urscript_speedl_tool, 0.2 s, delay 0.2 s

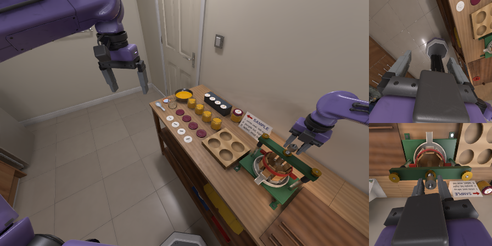R 434 445 305, 0 100 0, -68 0 73, 36. L -178 226 385, 0 100 0, 99 0 -11, 94. Base. Camera 708, 0 71 70, 100 0 0

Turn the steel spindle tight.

speedl(in_tool([0.000, 0.000, 0.000, 0.00, 0.00, 0.00]), a=5) # right
rq_move(158) # right
speedl(in_tool([0.000, 0.000, 0.000, 0.00, 0.00, 0.00]), a=5) # left
rq_move(0) # left
set_base([0.000, 0.000, 0.00])
